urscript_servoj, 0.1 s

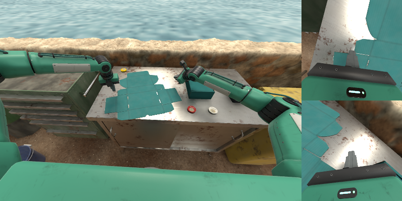R joints 72 39 -80 86 56 -38 -4, 795 -158 966, 69 39 -61, 69 -61 39, 0. L joints 108 45 -123 97 93 -65 64, 643 290 957, 14 3 -99, 26 -97 1, 0. Torso joints 650. Base. Head 3 49. Camera 132 3 1438, 66 3 -75, 5 -100 0
servoj([1.2584, 0.6891, -1.3910, 1.5006, 0.9797, -0.6669, -0.0640]) # right
rq_move(255) # right
servoj([1.8838, 0.7842, -2.1385, 1.6856, 1.6217, -1.1364, 1.1209]) # left
rq_move(255) # left
set_torso([0.650])
set_base([0.000, 0.000, 0.0000])
set_head([0.0505, 0.8513])

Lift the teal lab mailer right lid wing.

servoj([1.3504, 0.5758, -1.4746, 1.3994, 1.1449, -0.8760, 0.1500]) # right
servoj([1.8848, 0.7849, -2.1388, 1.6882, 1.6209, -1.1367, 1.1228]) # left
set_base([0.000, 0.000, -0.0005])
